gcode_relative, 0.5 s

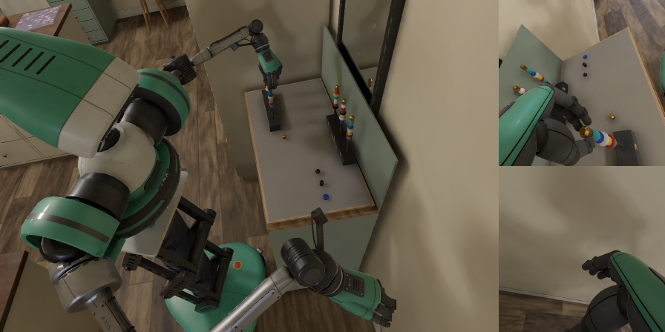R 578 -172 1159, 0 0 -100, 100 0 0, 96, tips 15 -12 123, 21 106 124, 4 106 125, -13 107 122, -28 104 102. L 230 636 1044, -1 0 -100, -64 76 1, 15, tips 16 -32 124, 24 -62 125, 6 -62 125, -10 -42 56, -22 -41 51. Base. Camera 505 -377 1865, -25 57 -78, 96 22 -14

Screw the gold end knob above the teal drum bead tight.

T2 G91 G1 X-0.2 Y-1.3 Z0.5 A-0.1 B0.2 C59.0 S17.6
T2 M100 (ring) 0.2 0.9 3.6
T2 M100 (little) -0.7 0.2 2.4
